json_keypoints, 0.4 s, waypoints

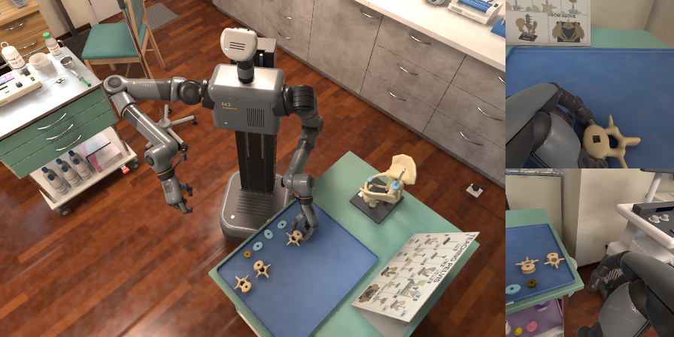R 484 -145 225, -12 44 -89, 99 15 -6, 28, tips 17 16 108, 27 77 109, 6 43 74, -13 40 67. L 453 281 22, 50 -39 -77, -51 -86 11, 22, tips 16 -19 123, 26 -72 125, 6 -44 70, -13 -40 62. Base. Camera 1076 241 1389, -56 -13 -82, -18 98 -3
{"right": {"points": [498.4, -198.8, 331.3, 460.2, -149.0, 226.3, 507.3, -141.8, 223.4], "thumb": [17.5, 15.8, 107.5], "index": [26.7, 76.7, 109.2], "middle": [5.6, 43.4, 74.4], "ring": [-13.1, 40.3, 66.6]}, "left": {"points": [392.7, 328.0, 114.4, 442.2, 262.7, 24.3, 463.5, 298.8, 19.7], "thumb": [15.9, -19.4, 123.2], "index": [25.8, -72.1, 124.5], "middle": [5.6, -44.1, 69.9], "ring": [-13.2, -40.4, 61.6]}, "base": [0.0, 0.0, 0.000]}

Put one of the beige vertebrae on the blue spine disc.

{"right": {"points": [498.2, -198.7, 331.6, 460.1, -148.8, 226.5, 507.0, -141.7, 223.7], "thumb": [17.4, 15.9, 107.5], "index": [26.8, 76.5, 109.2], "middle": [5.6, 43.5, 74.0], "ring": [-13.2, 40.3, 66.7]}, "left": {"points": [392.5, 328.3, 133.6, 446.3, 269.2, 43.0, 460.1, 292.9, 39.9], "thumb": [18.1, -32.2, 121.2], "index": [24.9, -60.7, 121.8], "middle": [5.6, -44.1, 66.5], "ring": [-13.2, -40.9, 58.3]}}
